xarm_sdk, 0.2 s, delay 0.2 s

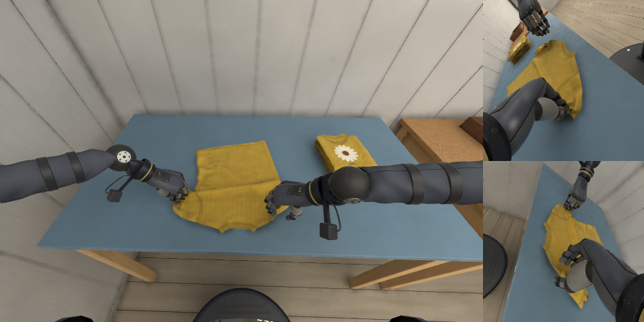R 367 -115 79, 0 0 -100, 42 91 0, 30, tips 15 24 125, 21 70 125, 4 70 125, -12 70 122, -28 72 109. L 440 218 27, 0 0 -100, 2 100 0, 0, tips 12 -41 126, 17 -49 125, 3 -51 126, -13 -47 122, -28 -49 109. Base. Head 0 48. Camera 129 0 574, 67 0 -74, 0 -100 0
right.set_servo_cartesian([366.6, -115.2, 78.8, 180.0, 0.2, 155.1])
right.set_gripper_position(268)
right.move_thumb(14.7, 24.4, 124.6)
right.move_index(20.7, 69.5, 125.2)
right.move_middle(4.4, 69.7, 124.9)
right.move_ring(-12.4, 70.0, 121.7)
right.move_little(-27.8, 71.8, 109.5)
left.set_servo_cartesian([440.4, 218.3, 26.5, -179.9, -0.1, 178.8])
left.set_gripper_position(0)
left.move_thumb(12.5, -41.2, 125.6)
left.move_index(17.4, -48.6, 124.8)
left.move_middle(3.4, -50.9, 126.4)
left.move_ring(-12.9, -47.2, 121.7)
left.move_little(-27.8, -49.2, 109.0)
base.move(0.0, 0.0, 0.0)
head.move(0.0, 48.0)

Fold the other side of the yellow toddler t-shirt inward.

right.set_servo_cartesian([388.9, -140.5, 93.7, 180.0, 0.3, 162.6])
right.set_gripper_position(267)
right.move_thumb(15.4, 23.5, 123.8)
right.move_index(20.7, 68.8, 125.2)
right.move_middle(4.4, 69.8, 124.9)
right.move_ring(-12.9, 69.9, 122.0)
right.move_little(-28.4, 71.2, 109.8)
left.set_servo_cartesian([430.9, 216.5, 27.2, -180.0, -0.1, 181.2])
left.set_gripper_position(1)
left.move_thumb(17.2, -68.4, 114.9)
left.move_index(19.7, -35.2, 119.5)
left.move_middle(4.5, -42.2, 122.2)
left.move_ring(-12.9, -47.9, 121.7)
left.move_little(-27.8, -49.1, 109.0)
head.move(0.0, 47.9)
